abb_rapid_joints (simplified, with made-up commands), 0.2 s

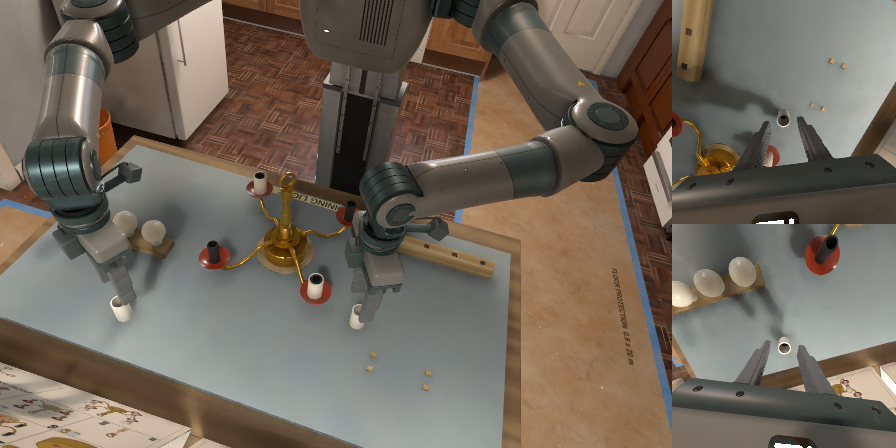R joints 83 21 -87 54 -95 87 58, 782 -206 94, -1 0 -100, 42 91 0, 50. L joints 83 34 -90 91 -96 85 -4, 657 191 88, 0 0 -100, 88 48 0, 50. Torso joints 790. Base. Camera 1111 212 757, -67 -13 -73, -30 95 10
T_ROB_R: MoveAbsJ [83.4,21.1,-87.1,54.2,-94.8,86.9,57.7], v10, fine, tool0;
T_ROB_R: g_MoveTo 50.5;
T_ROB_L: MoveAbsJ [82.8,34.4,-90.2,90.9,-96.3,85.5,-4.3], v10, fine, tool0;
T_ROB_L: g_MoveTo 49.6;
Set_torso [790.0];
Set_base [0.0,0.0,0.0];

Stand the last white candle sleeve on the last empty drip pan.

T_ROB_R: MoveAbsJ [83.1,20.1,-87.4,51.8,-95.6,85.9,55.8], v60, fine, tool0;
